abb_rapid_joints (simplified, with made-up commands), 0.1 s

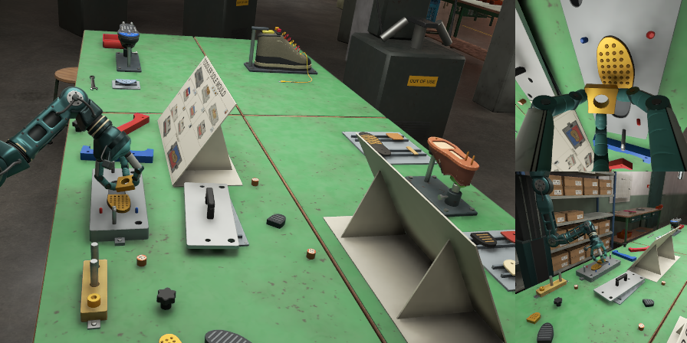R joints -33 -2 120 -44 -89 -106, 428 124 84, 32 11 -94, -68 72 -14, 41, tips 0 -31 152, 29 17 151, -19 11 150. Torso joints 773. Base. Camera 204 -1108 746, 40 80 -44, 91 -39 11
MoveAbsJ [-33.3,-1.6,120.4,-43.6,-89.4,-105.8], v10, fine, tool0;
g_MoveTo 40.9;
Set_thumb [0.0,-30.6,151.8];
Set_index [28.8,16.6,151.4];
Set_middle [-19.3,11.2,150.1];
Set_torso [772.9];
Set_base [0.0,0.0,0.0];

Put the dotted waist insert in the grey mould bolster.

MoveAbsJ [-34.0,3.4,116.8,-41.0,-95.3,-114.0], v200, fine, tool0;
g_MoveTo 25.9;
Set_thumb [1.0,-14.6,145.8];
Set_index [11.9,-2.3,142.4];
Set_middle [-17.8,13.1,150.1];
Set_base [0.2,0.0,0.0];
